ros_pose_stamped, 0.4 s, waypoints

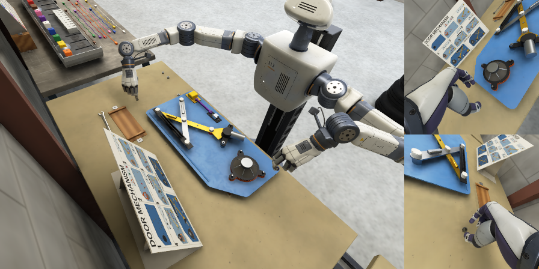R 614 -473 39, 0 0 -100, 46 89 0, 14, tips 15 26 124, 15 68 125, 7 43 74, -10 40 66, -21 39 59. L 421 299 162, 0 -1 -100, -91 42 0, 47, tips 15 -16 124, 24 -78 125, 6 -78 125, -10 -41 66, -21 -39 60. Base. Camera 946 420 826, -43 -47 -77, -78 62 6
right_pose: {position: {x: 0.6143, y: -0.4728, z: 0.0389}, orientation: {x: -0.236, y: -0.972, z: 0.001, w: 0.002}}
right_gripper: {position: 0.0142}
right_thumb: {thumb_x: 0.0148, thumb_y: 0.0263, thumb_z: 0.1243}
right_index: {index_x: 0.0154, index_y: 0.0677, index_z: 0.1250}
right_middle: {middle_x: 0.0066, middle_y: 0.0433, middle_z: 0.0741}
right_ring: {ring_x: -0.0098, ring_y: 0.0404, ring_z: 0.0661}
right_little: {little_x: -0.0212, little_y: 0.0390, little_z: 0.0593}
left_pose: {position: {x: 0.4212, y: 0.2991, z: 0.1624}, orientation: {x: 0.536, y: -0.844, z: 0.002, w: 0.002}}
left_gripper: {position: 0.0465}
left_thumb: {thumb_x: 0.0153, thumb_y: -0.0161, thumb_z: 0.1244}
left_index: {index_x: 0.0239, index_y: -0.0776, index_z: 0.1253}
left_middle: {middle_x: 0.0063, middle_y: -0.0776, middle_z: 0.1253}
left_ring: {ring_x: -0.0098, ring_y: -0.0406, ring_z: 0.0658}
left_little: {little_x: -0.0211, little_y: -0.0388, little_z: 0.0600}
base: {forward: 0.0000, left: 0.0000, turn_left: 0.000}

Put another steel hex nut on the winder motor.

right_pose: {position: {x: 0.6154, y: -0.4713, z: 0.0266}, orientation: {x: -0.184, y: -0.983, z: 0.000, w: 0.001}}
right_gripper: {position: 0.0144}
right_thumb: {thumb_x: 0.0144, thumb_y: 0.0259, thumb_z: 0.1242}
right_index: {index_x: 0.0152, index_y: 0.0676, index_z: 0.1250}
right_middle: {middle_x: 0.0065, middle_y: 0.0435, middle_z: 0.0740}
right_ring: {ring_x: -0.0099, ring_y: 0.0404, ring_z: 0.0655}
right_little: {little_x: -0.0209, little_y: 0.0390, little_z: 0.0593}
left_pose: {position: {x: 0.4213, y: 0.2990, z: 0.1622}, orientation: {x: 0.536, y: -0.844, z: 0.002, w: 0.002}}
left_gripper: {position: 0.0463}
left_thumb: {thumb_x: 0.0154, thumb_y: -0.0162, thumb_z: 0.1244}
left_index: {index_x: 0.0239, index_y: -0.0775, index_z: 0.1253}
left_middle: {middle_x: 0.0064, middle_y: -0.0775, middle_z: 0.1253}
left_ring: {ring_x: -0.0098, ring_y: -0.0407, ring_z: 0.0658}
left_little: {little_x: -0.0209, little_y: -0.0387, little_z: 0.0600}
